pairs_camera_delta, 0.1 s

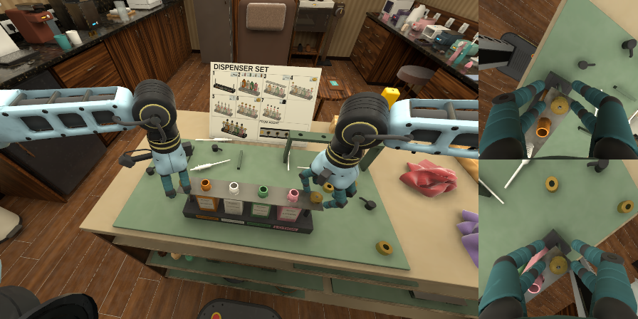R 204 79 456, 7 63 77, 64 57 -52, 38, tips 19 -27 131, 19 27 131, -19 27 131, -19 -28 131. L -159 60 471, -8 68 72, -40 -69 61, 38, tips 19 27 131, 19 -27 131, -19 -28 131, -19 28 131. Base. Camera 545, 0 -67 -74

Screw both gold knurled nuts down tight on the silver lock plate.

R: position x=-8 y=-4 z=+4 rotation rx=-0.1 ry=-21.7 rz=-24.2 grip=+1 thumb thumb_x=+0 thumb_y=+0 thumb_z=+0 index index_x=+0 index_y=+0 index_z=+0 middle middle_x=+0 middle_y=+0 middle_z=+0 ring ring_x=+0 ring_y=+0 ring_z=+0 | L: position x=+4 y=+4 z=-5 rotation rx=-0.1 ry=-16.0 rz=-17.9 grip=+1 thumb thumb_x=+0 thumb_y=+0 thumb_z=+0 index index_x=+0 index_y=+0 index_z=+1 middle middle_x=+0 middle_y=+0 middle_z=+0 ring ring_x=+0 ring_y=+0 ring_z=+0 | base forward=+0 left=+0 turn_left=+0.0
